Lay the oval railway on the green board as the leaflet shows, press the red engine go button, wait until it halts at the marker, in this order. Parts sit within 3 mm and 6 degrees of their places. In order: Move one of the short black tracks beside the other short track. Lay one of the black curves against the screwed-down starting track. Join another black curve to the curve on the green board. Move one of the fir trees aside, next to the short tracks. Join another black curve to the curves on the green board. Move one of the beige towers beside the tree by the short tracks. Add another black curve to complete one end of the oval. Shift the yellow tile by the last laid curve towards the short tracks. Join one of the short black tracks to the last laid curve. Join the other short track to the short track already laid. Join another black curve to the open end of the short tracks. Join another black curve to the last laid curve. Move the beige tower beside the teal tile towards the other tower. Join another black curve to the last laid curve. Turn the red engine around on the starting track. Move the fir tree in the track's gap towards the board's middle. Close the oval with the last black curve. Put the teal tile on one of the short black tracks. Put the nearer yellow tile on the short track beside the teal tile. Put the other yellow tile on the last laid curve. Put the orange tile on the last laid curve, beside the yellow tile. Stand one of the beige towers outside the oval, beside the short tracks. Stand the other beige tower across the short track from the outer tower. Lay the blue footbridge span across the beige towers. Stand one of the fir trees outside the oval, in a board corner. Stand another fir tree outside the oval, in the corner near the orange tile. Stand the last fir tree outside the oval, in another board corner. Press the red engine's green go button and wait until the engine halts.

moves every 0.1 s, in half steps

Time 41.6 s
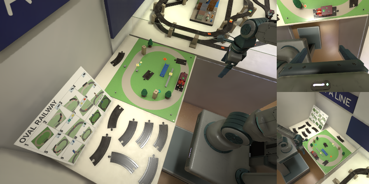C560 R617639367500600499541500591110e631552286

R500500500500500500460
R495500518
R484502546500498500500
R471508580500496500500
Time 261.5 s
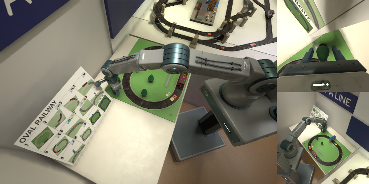C560 R470698366501600500440500580064e539593340

R500472500
R500440500
R504404500
R520394497
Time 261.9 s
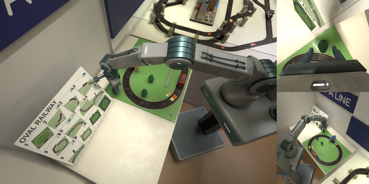C560 R470685366501600500440500580064e541586339

R557408492
R600440483e553384465
R625470479
R629488476
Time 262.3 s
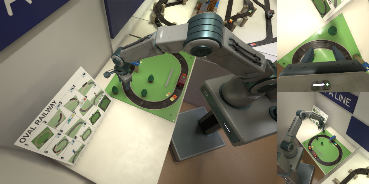C560 R490674363500600500440500580064e551563333

R620498480
R603502482
R573512487
R545522492
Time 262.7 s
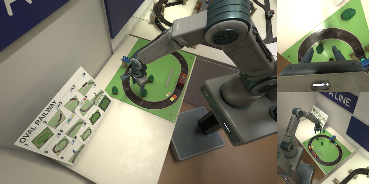C560 R508675359500600500440500580064e560551332

R521520500
hold
hold
hold
hold
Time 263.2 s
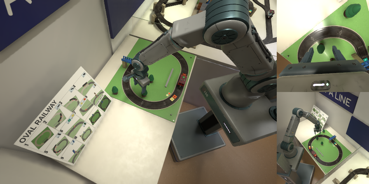C560 R510677360501600500440500580064e560551332

B496500500
R501500498 B486500500
B476500500
B474500500
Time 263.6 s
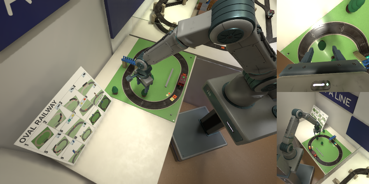C560 R516677361501600500440500580064e564551333

hold
hold
hold
hold
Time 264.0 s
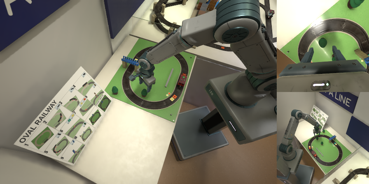C560 R518677362501600500440501580064e568551334

hold
hold
hold
R500508500
